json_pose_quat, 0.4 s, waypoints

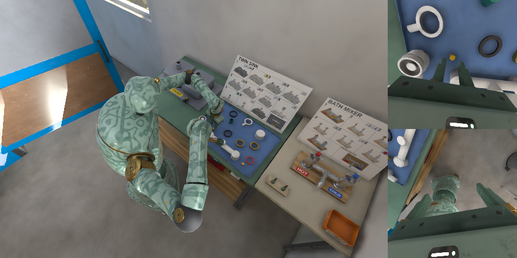R 366 -189 292, 0 0 -100, 0 -100 0, 110. L 507 129 59, 0 1 -100, 55 -83 -1, 29. Base. Camera 314 -567 1067, 5 56 -83, 99 -12 -3
{"right": {"position": [0.366, -0.189, 0.292], "rotation": [0.000, -1.000, 0.000, 0.001], "gripper": 0.110}, "left": {"position": [0.507, 0.129, 0.059], "rotation": [0.005, -0.958, -0.288, 0.000], "gripper": 0.029}, "base": [0.000, 0.000, 0.000]}

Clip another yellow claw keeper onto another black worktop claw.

{"left": {"position": [0.509, 0.130, 0.020], "rotation": [-0.002, -0.958, -0.287, 0.001]}}
